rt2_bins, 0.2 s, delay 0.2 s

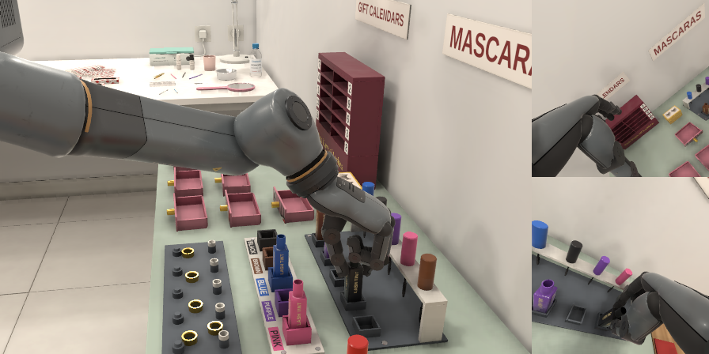R 633 -338 62, 0 0 -100, 96 -28 0, 5, tips 16 30 123, 25 59 125, 6 43 72, -13 40 64. L 544 113 392, 0 0 -100, -100 0 0, 96, tips 17 13 122, 29 -106 123, 6 -107 125, -18 -107 121. Base. Camera 442 -925 448, 11 91 -39, 99 -12 0

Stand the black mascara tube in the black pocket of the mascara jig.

0 128 129 136 128 128 128 255 128 128 128 128 128 128 128 128 128 128 128 128 128 128 128 128 128 128 0 128 128 128 128 128 128 128 128 128 128 128 128 128 128 128
